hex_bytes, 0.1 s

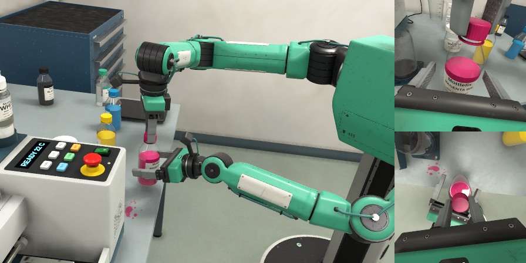R -72 465 847, 0 100 0, -24 0 97, 33. L -79 557 848, -91 25 33, 34 -1 94, 96. Camera 650, 5 46 89, 99 -11 0

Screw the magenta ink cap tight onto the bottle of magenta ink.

800800800800800800FFF800800800800800800212
